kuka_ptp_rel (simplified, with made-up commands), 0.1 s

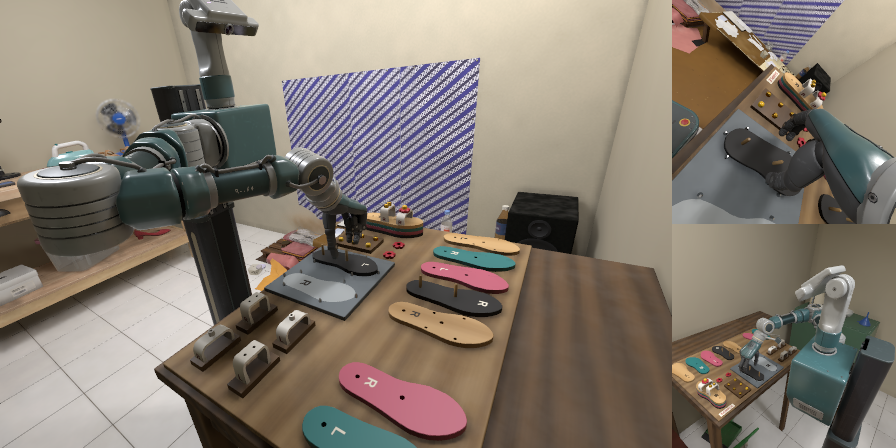R joints 87 61 -93 126 96 -50 -24, 400 -68 62, 6 0 -100, 10 99 1, 60, tips 15 7 125, 24 81 125, 6 82 126, -10 42 57, -22 42 52. Torso joints 632. Base. Camera 699 -644 390, -44 81 -39, 89 45 -9

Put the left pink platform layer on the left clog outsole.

PTP_REL {A1 0.57, A2 -2.91, A3 0.19, A4 -5.35, A5 2.39, A6 -0.86, A7 -2.61}
GRIP(62.4)
SET_thumb({thumb_x -0.1, thumb_y 1.2, thumb_z 0.0})
SET_middle({middle_x 0.0, middle_y -1.2, middle_z 0.1})
SET_ring({ring_x 0.0, ring_y -0.5, ring_z 2.0})
SET_little({little_x 0.4, little_y -1.4, little_z 1.7})
SET_torso({t1 1.3})
